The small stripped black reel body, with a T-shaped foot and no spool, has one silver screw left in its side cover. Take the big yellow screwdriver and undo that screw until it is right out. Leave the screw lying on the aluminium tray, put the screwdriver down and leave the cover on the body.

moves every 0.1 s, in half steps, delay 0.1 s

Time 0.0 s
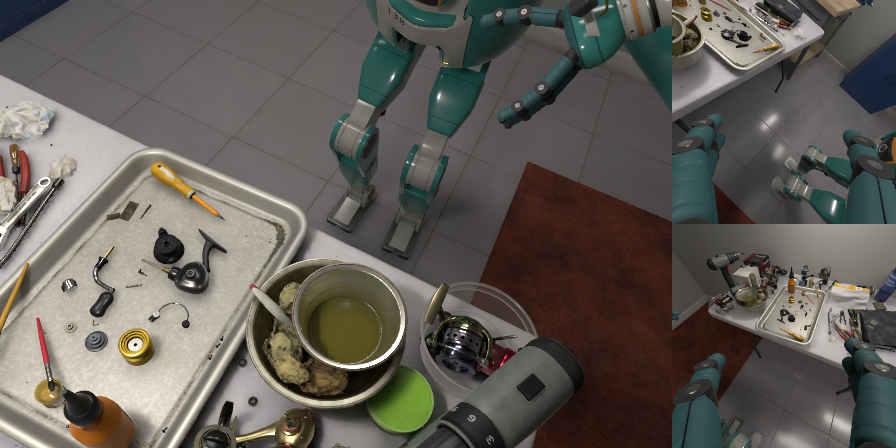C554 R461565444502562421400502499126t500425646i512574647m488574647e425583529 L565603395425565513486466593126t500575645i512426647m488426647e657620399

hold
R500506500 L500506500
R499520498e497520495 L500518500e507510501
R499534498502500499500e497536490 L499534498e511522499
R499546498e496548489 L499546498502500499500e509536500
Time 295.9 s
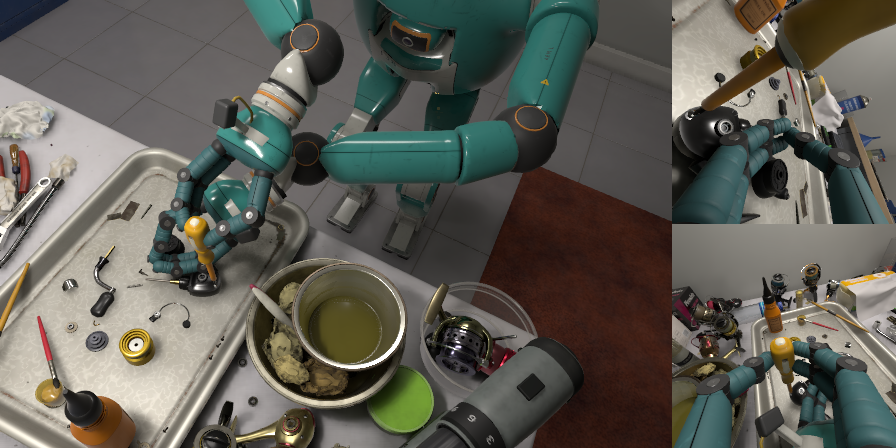C554 R472618333455550427418508556016t500482645i512515645m488516646e466576441 L455649340421536450446420526000t500508644i512499645m488498646e575620378

R494508501502460499500 Lt500498500
R493508499502460499500 Li500499500
R495508498502460499500
R496510500502460499500
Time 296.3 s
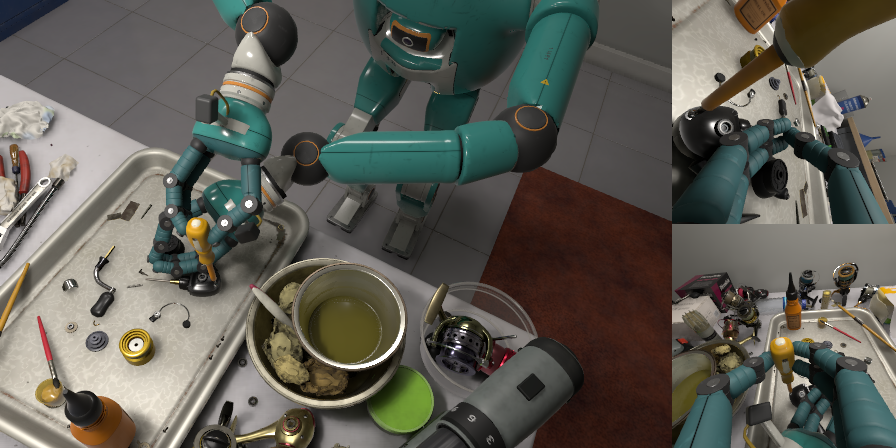C554 R472618333478551417405508530016t500482645i512515645m488516646e455577448 L455649340421536450446420526000t500508645i512499645m488498646e575620378

R496510500502460499500
R495510498502460499500 Lt500498499
R495510498500462500500
R495510498500464500500
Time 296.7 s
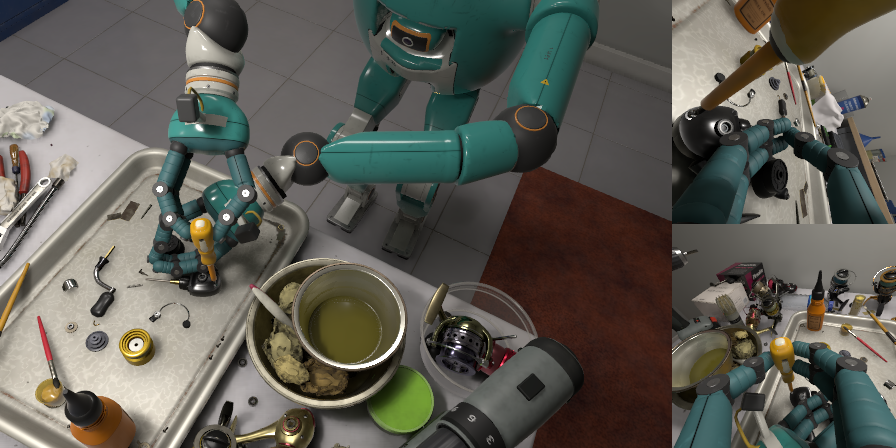C554 R472618333504551414400508501016t500482645i512515645m488516646e448579453 L455649340421536450446420526000t500507645i512499645m488498646e575620378

R495508498502464499500
R496508497503462501500e477574492
R496508497500460500500
R496508497500460500500
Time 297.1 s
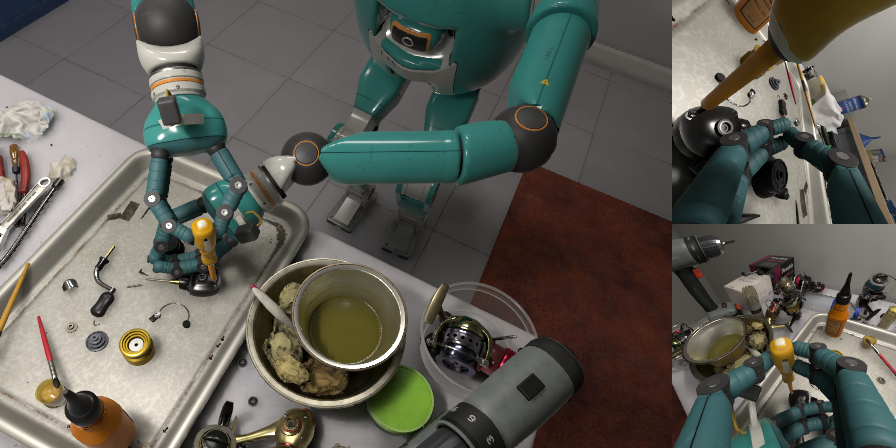C554 R472618333526551418404508474016t500482645i512515645m488516646e444590454 L455649340421536450446420526000t500507645i512499645m488498646e575620378

R498508496500460500500
R498508496502460499500
R498508496502460499500
R501508497500472500500
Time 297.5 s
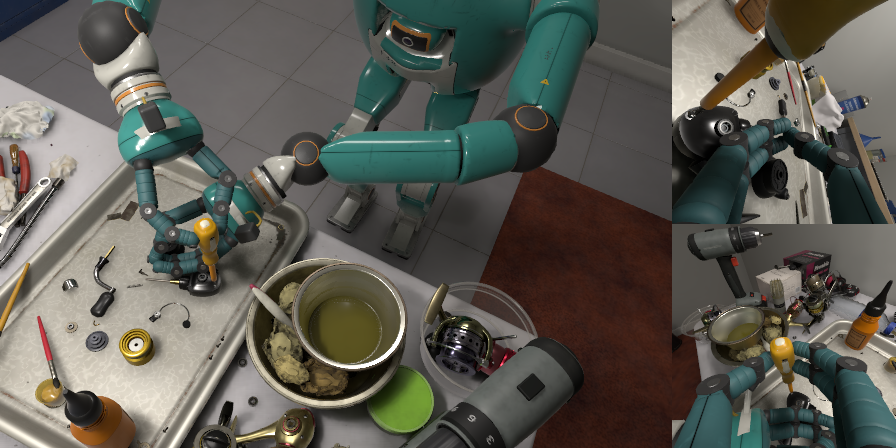C554 R472618333549551429415508447016t500482645i512515645m488516646e447600447 L455649340421536450446420526000t500507645i512499645m488498646e575620378

R502508499500488500500
hold
hold
R501500497
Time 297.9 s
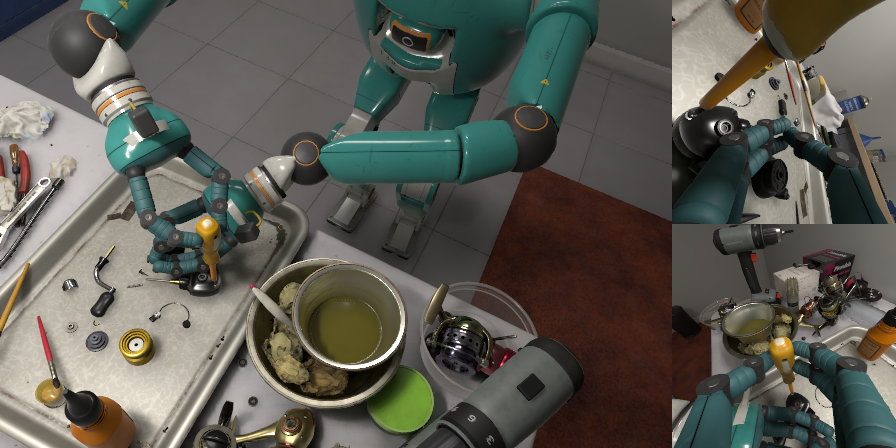C554 R473618333557551436423508437016t500482645i512515645m488516646e453602442 L455649340421536450446420526000t500507645i512499645m488498646e575620378

R499496498502502499500
R499492498500516500500
R498492501500530500500
R499496503500536500500
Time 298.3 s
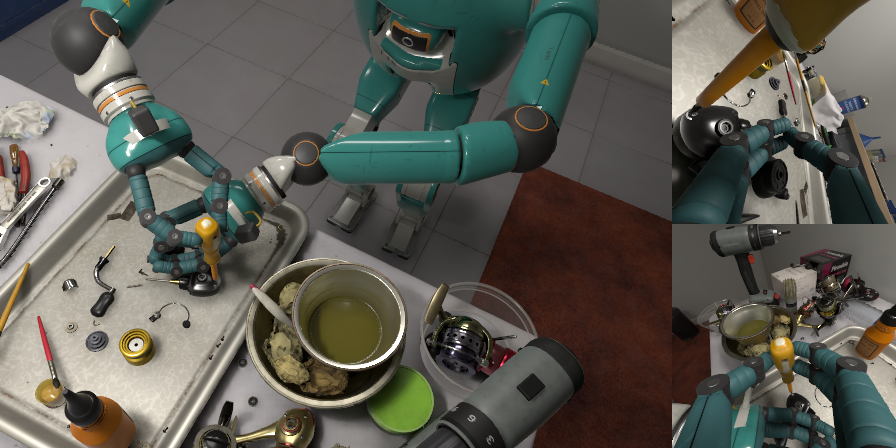C554 R473617332554551433420508441016t500482645i512515645m488516646e451601444 L455649340421536450446420526000t500507645i512499645m488498646e575620378

R501500502500538500500
R501502502500538500500
R498502501500538500500
R500500500500538500500e509430516
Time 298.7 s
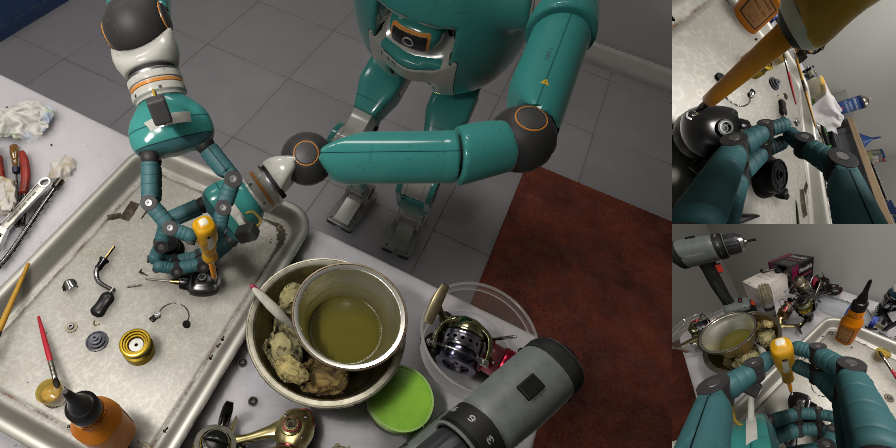C554 R472617333533551421406507466016t500482645i512515645m488516646e444594452 L455649340421536450446420526000t500507645i512499645m488498646e575620378

R502500499502538499500
R503500501502538499500
R501504502502538499500
R500500500499538498500
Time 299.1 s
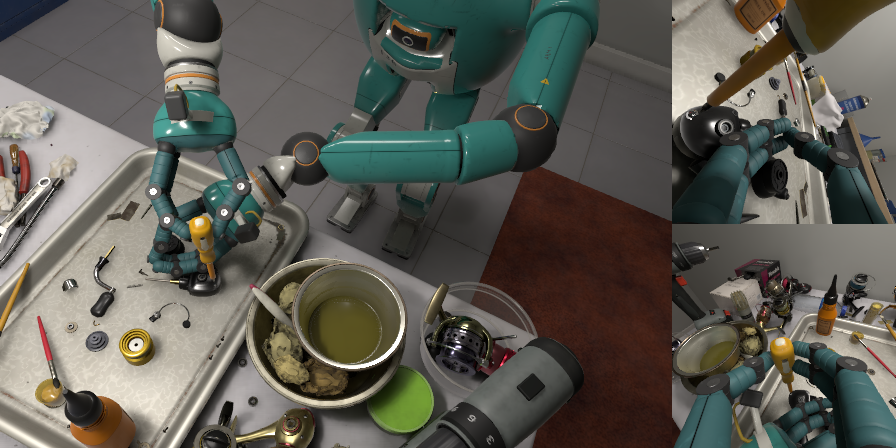C554 R472617333510552415401507493016t500482645i512515645m488516646e447580454 L455649340421536450446420526000t500507645i512499645m488498646e575620378

R501500497499538498500
R501500497500538500500
R502500499500538500500
R504498498500538500500
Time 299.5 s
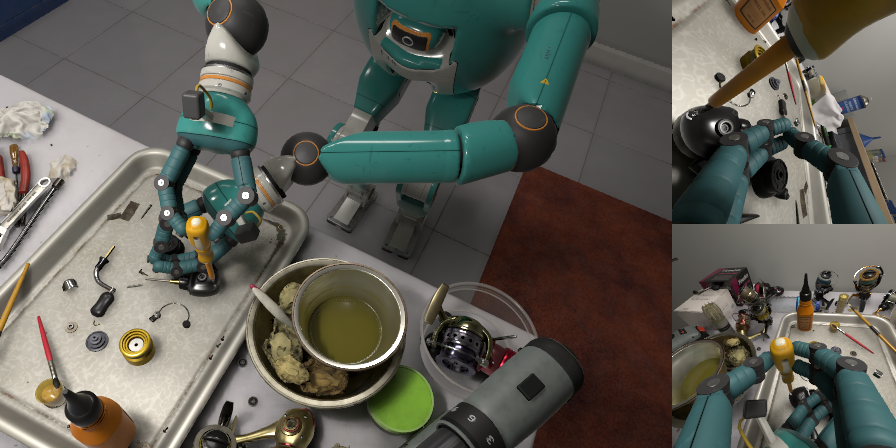C554 R472617333486551415403508521016t500482645i512515645m488516646e453575451 L455649340421536450446420526000t500507645i512499645m488498646e575620378

R504500498500538500500
R504502498500538500500
R502502499500538500500
R504500498500538500500
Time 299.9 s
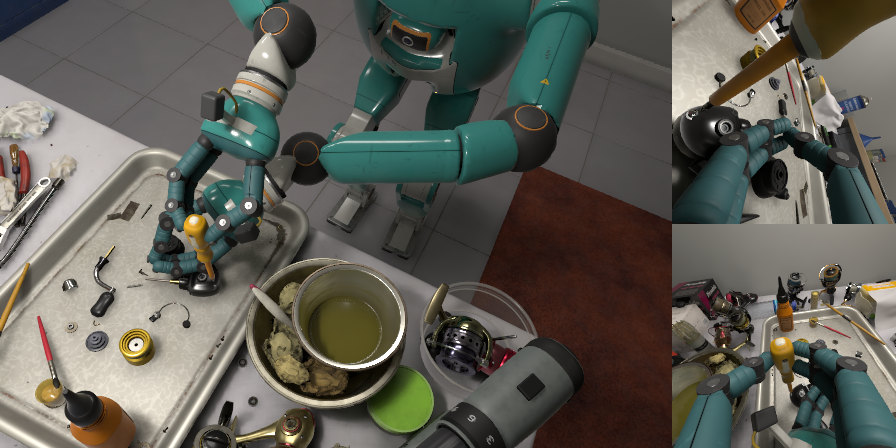C554 R472617333463551423412508548016t500482645i512515646m488516646e462575444 L455649340421536450446420526000t500507645i512499645m488498646e575620378

R504502498500538500500e566504462
R503502496501538502500
R503500496501538502500
R503502496500538500500
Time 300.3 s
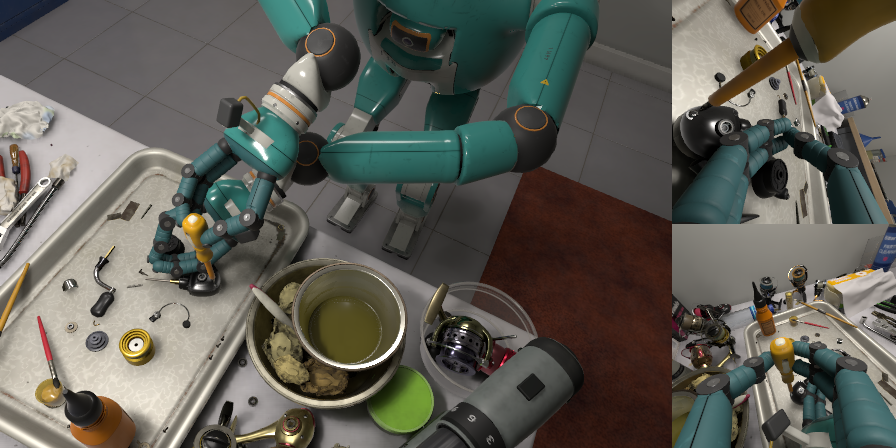C554 R472617333442551437430508571016t500482645i512515645m488516646e475576437 L455649340421536450446420526000t500507645i512499645m488498646e575620378

R505502497500536500500
R504500498500528500500
R502502499500518500500
Li500498500
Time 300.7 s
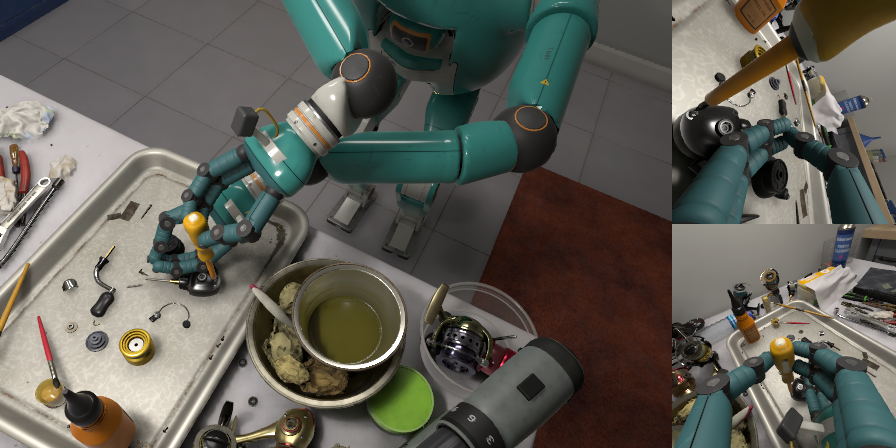C554 R473617333428552454450508586016t500482645i512515645m488516646e490582430 L455649340421536450446420526000t500507645i512499645m488498646e575620378

hold
R499500498
Rt500522490m500483492
hold
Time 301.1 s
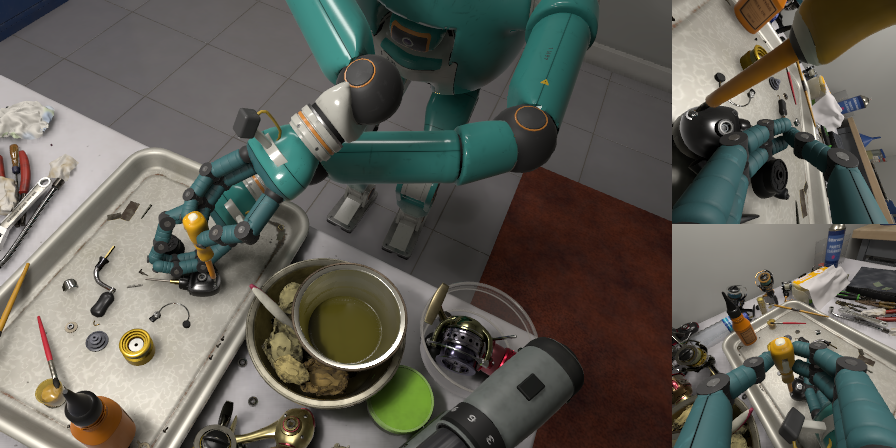C554 R473617333426551456453508588016t500482645i512515645m488516646e492584429 L455649340421536450446420526000t500507645i512499645m488498646e575620378

R499504498
R499508498
R499508498
R499506498
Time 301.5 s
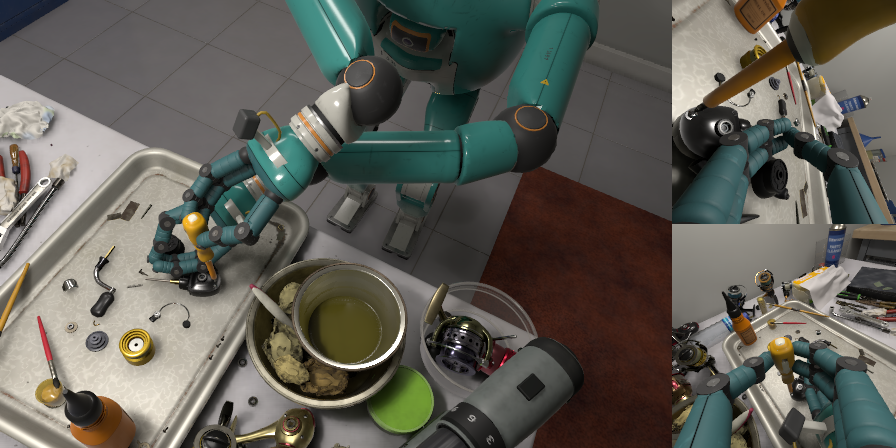C554 R473617333426551456453508588016t500482645i512515645m488516645e492584429 L455649340421536450446420526000t500507645i512499645m488498646e575620378

R499506498
R499508498
R500506500
R500508500502500499500
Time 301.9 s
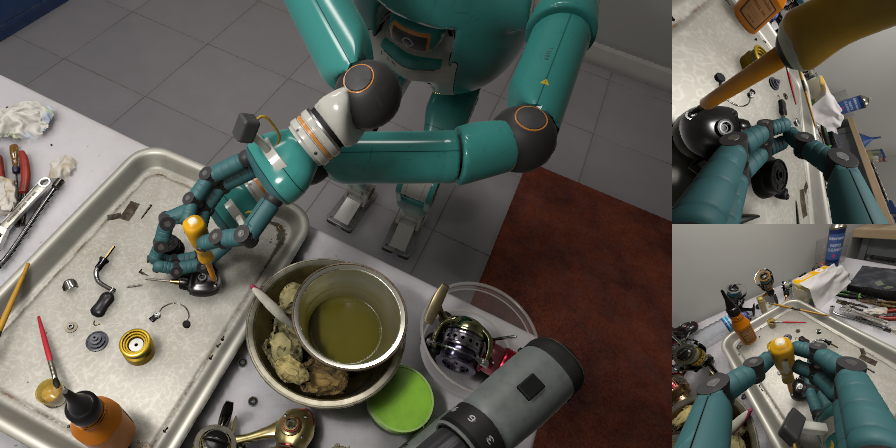C554 R473618333426551456453508588016t500482645i512515645m488516645e492585429 L455649340421536450446420526000t500507645i512499645m488498646e575620378

hold
hold
R497508499502484499500
R496508500502468499500
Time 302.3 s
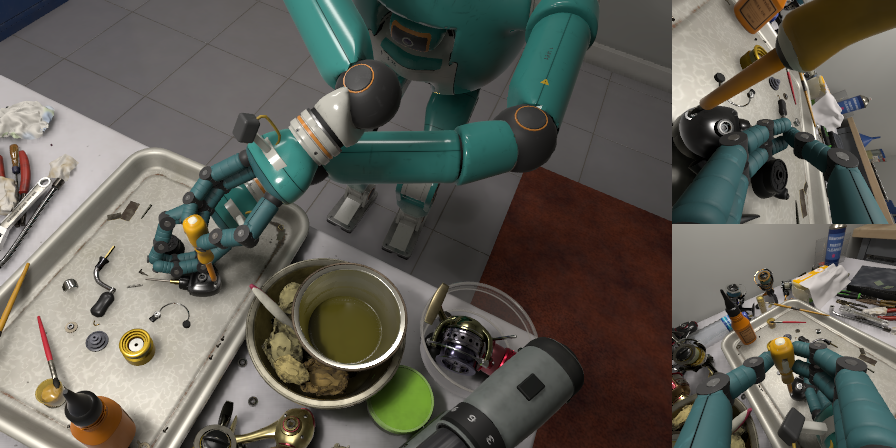C554 R473618333426551456453508588016t500482645i512515645m488515645e492585429 L455649340421536450446420527000t500507645i512499645m488498646e575620378

R493508504502462499500
R496508502502460499500
R496508502502460499500
R494508501502460499500
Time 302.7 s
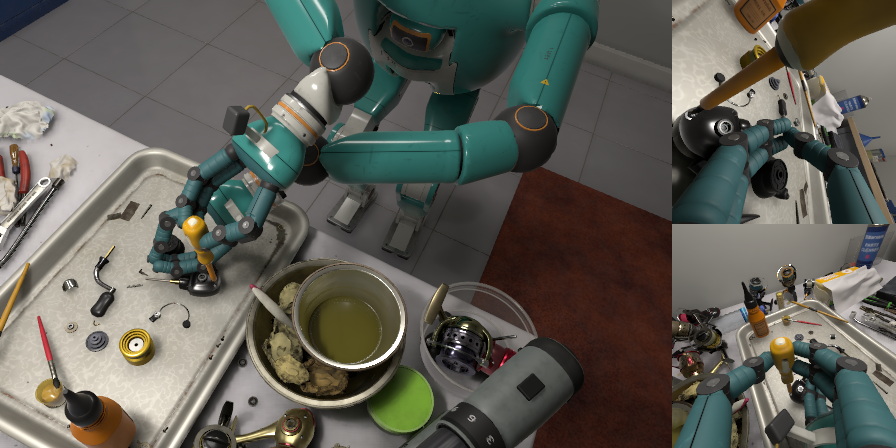C554 R472618333440551438432508573016t500482645i512515645m488515645e477577436 L455649340421536450446420527000t500507645i512499645m488498646e575620378

R494508501502460499500
R494508501502460499500
R496508500502460499500
R496508500502462499500e456500531
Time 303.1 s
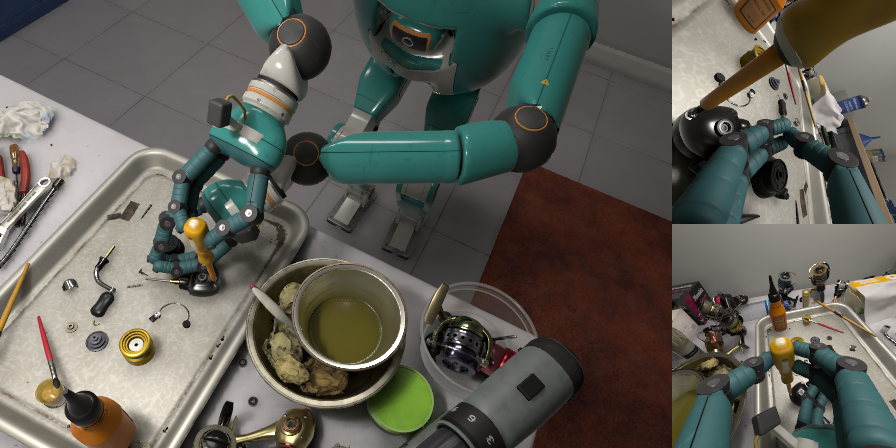C554 R472618333461551424414508550016t500482645i512515645m488515645e463575443 L455649340421536450446420527000t500507645i512499645m488498646e575620378

R496508500502460499500
R494508501502460499500
R493508499502460499500
R496510500503460501500
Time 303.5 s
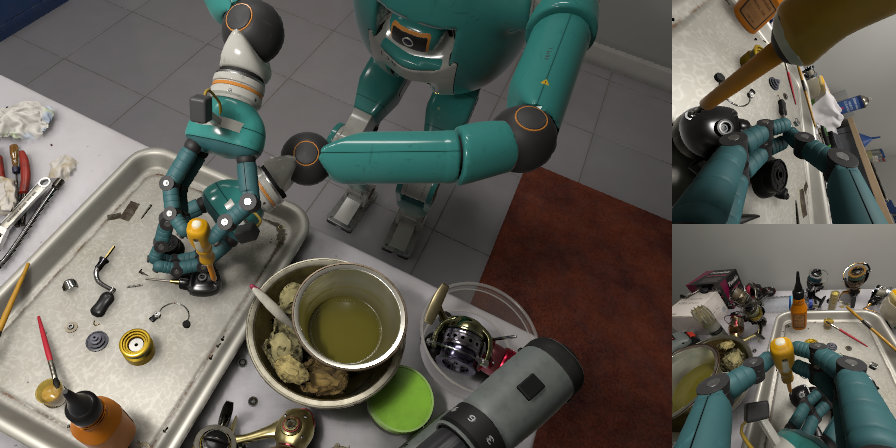C554 R472618333485551416403508523016t500482645i512515645m488515645e454576450 L455649340421536450446420527000t500507645i512499645m488498646e575620378

R496510500503462501500
R495508498502462499500
R495508496502462499500
R495508496500462500500e471568498
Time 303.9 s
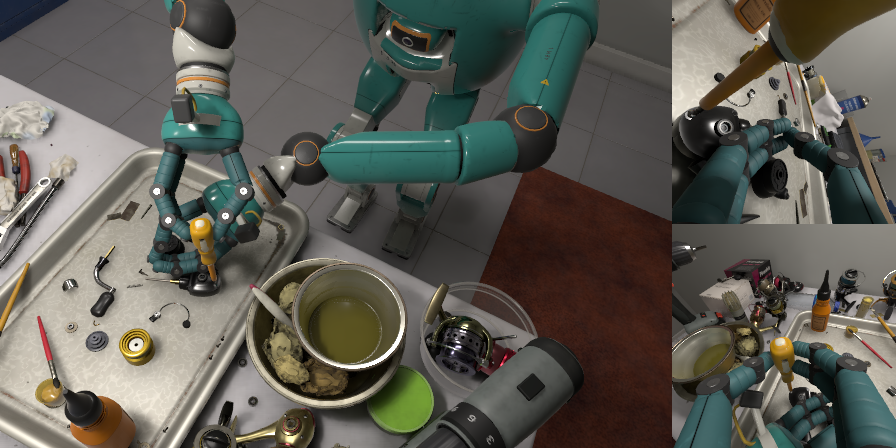C554 R472618333509552415400508494016t500482645i512515645m488515645e448579454 L455649340421536450446420527000t500507645i512499645m488498646e575620378

R495508498500462500500e476576493
R495508498500462500500
R499508498500460500500
R498508496502460499500
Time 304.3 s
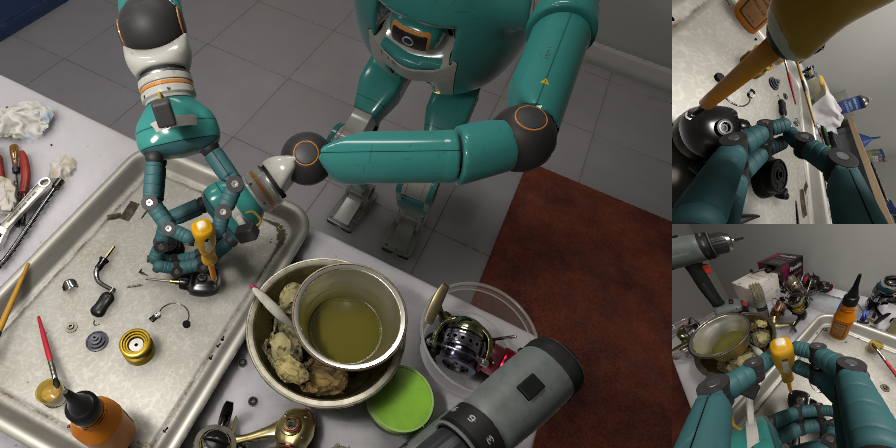C554 R472618332532552421406508467016t500482645i512515645m488515645e444593452 L455649340421536450446420526000t500507645i512499645m488498646e575620378

R498506496502460499500
R499506498500460500500
R500506500500472500500m500484494
hold
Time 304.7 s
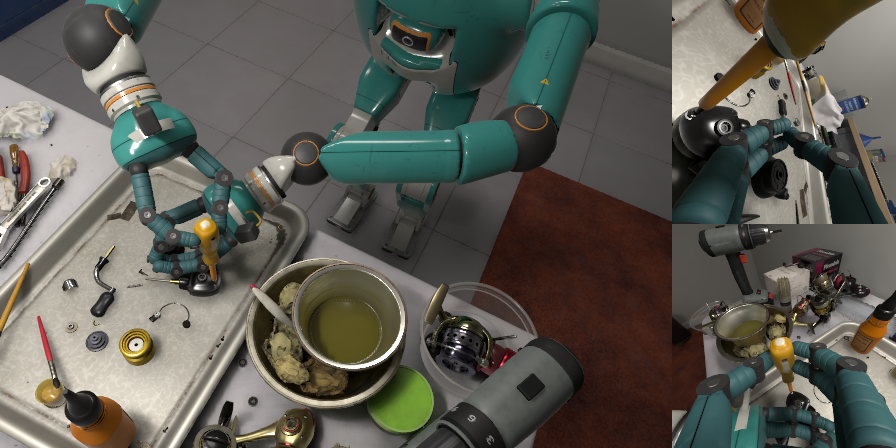C554 R472618332554552434420508441016t500482645i512515645m488515645e451601444 L455649340421536450446420526000t500507645i512499645m488498646e575620378

R499506498
hold
hold
R499500498
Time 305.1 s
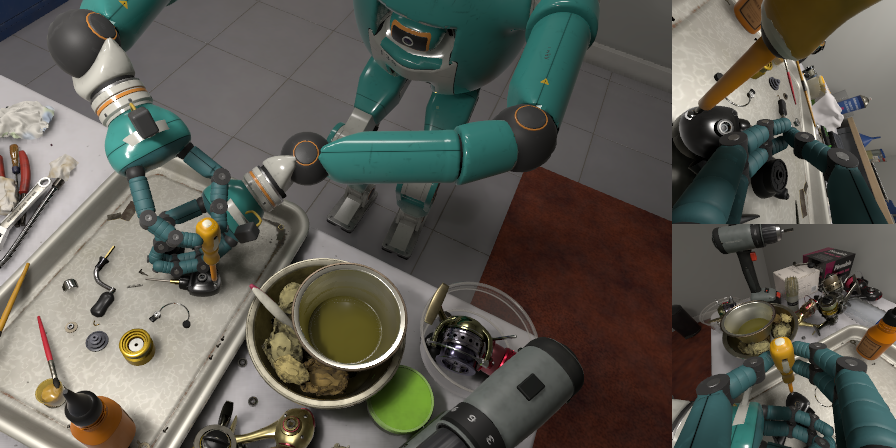C554 R473618332557552436423508437016t500482645i512515645m488516645e454601442 L455649340421536450446420526000t500507645i512499645m488498646e575620378

R499494498500502500500
R499492498500516500500
R498492501500530500500
R499496503500536500500
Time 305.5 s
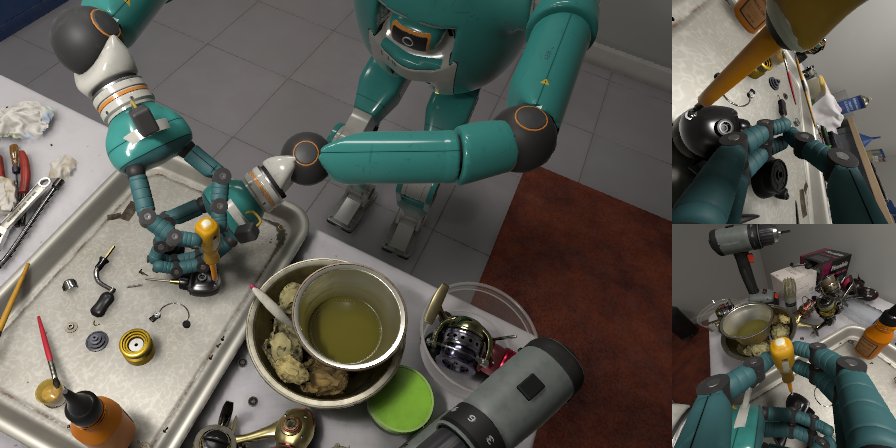C554 R473617332554552434420508441016t500482645i512515645m488516645e451600444 L455649340421536450446420526000t500507645i512499645m488498646e575620378

R500500500500538500500
R500502500500538500500
R501500502500538500500
R501500502502538499500
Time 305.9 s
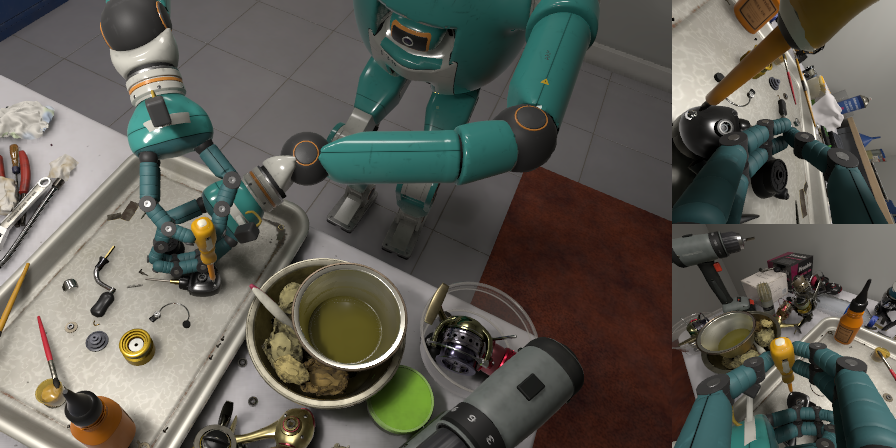C554 R472617332533552421406507466016t500482645i512515645m488516645e444594452 L455649340421536450446420526000t500507645i512499645m488498646e575620378

R500502500502538499500e521430509
R500502500500536500500
R501500502499538498500
R500500500501538497500
